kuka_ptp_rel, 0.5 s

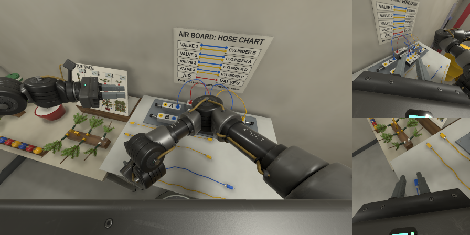R joints 70 -20 -100 114 -81 -63 161, 304 201 117, 40 59 -70, 82 -57 -1, 30. L joints 66 73 -64 127 -24 16 81, 479 204 342, 33 -90 -28, -94 -34 1, 28. Torso joints 781. Base. Head 0 53. Camera 125 0 649, 61 0 -80, 0 -100 0

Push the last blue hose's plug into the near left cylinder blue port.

R: PTP_REL {A1 -0.40, A2 0.73, A3 -4.80, A4 -1.79, A5 8.74, A6 -1.65, A7 -5.43}
L: PTP_REL {A1 -0.11, A2 0.13, A3 -0.03, A4 0.03, A5 0.14, A6 0.08, A7 -0.10}
